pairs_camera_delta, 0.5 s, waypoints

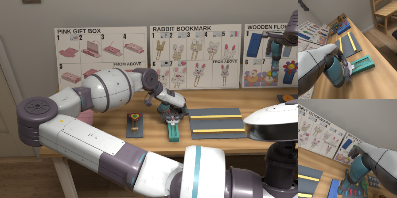R 469 -140 1254, 1 73 68, 17 -67 72, 119, tips 21 -14 152, 30 130 154, 6 130 155. L 102 86 1402, 1 73 68, -99 10 -9, 1, tips 24 -42 133, 27 -72 135, 9 -55 80. Base. Camera 1049, -1 -73 -68

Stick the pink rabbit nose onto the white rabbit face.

R: position x=+0 y=+0 z=+0 | L: position x=+0 y=+0 z=+0 rotation rx=+0.0 ry=+0.0 rz=+0.1 grip=+7 thumb thumb_x=+0 thumb_y=+4 thumb_z=+0 index index_x=-1 index_y=-5 index_z=+0 middle middle_x=+0 middle_y=+0 middle_z=+0 | base forward=+0 left=-1 turn_left=+0.0
